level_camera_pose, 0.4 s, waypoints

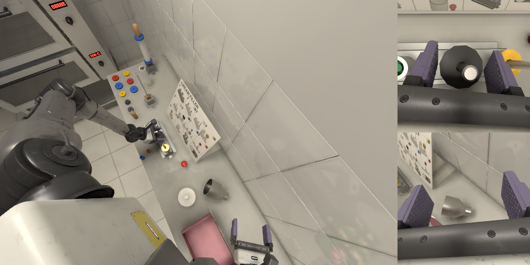R 174 616 -101, 16 35 92, 98 0 -18, 94. L -232 881 328, 65 73 22, 33 0 -94, 64. Base. Head 45 69. Camera 1010, 0 93 36, 100 0 0
R543654225516535592598500482094 L442720332565573522533500406064 B500500500 E500500

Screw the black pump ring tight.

L441720333540573556581500442051 E499500
